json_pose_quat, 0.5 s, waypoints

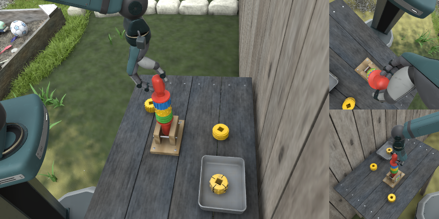R 529 22 1041, 55 -22 -81, -75 29 -59, 38, tips 16 20 124, 21 73 125, 4 74 124. Camera 481 -560 1533, 7 69 -72, 97 -22 -12
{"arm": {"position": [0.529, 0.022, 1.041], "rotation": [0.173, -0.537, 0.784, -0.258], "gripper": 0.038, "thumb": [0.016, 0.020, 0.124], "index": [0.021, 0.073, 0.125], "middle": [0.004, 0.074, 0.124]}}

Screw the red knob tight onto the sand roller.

{"arm": {"position": [0.529, 0.026, 1.040], "rotation": [0.036, -0.116, 0.941, -0.314], "gripper": 0.024, "thumb": [0.018, 0.052, 0.114], "index": [0.020, 0.054, 0.120], "middle": [0.004, 0.065, 0.122]}}
